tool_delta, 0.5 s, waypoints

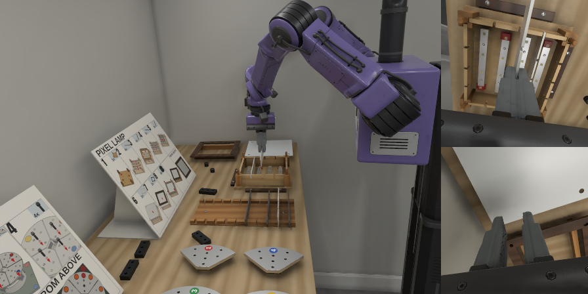R 127 401 1441, 0 100 0, -33 0 -94, 23. L 112 398 1098, 0 100 -1, -99 0 17, 2. Base. Camera 531, -3 33 94, 100 8 0

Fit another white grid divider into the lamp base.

R500500500 L462499538500499500498 B500500500
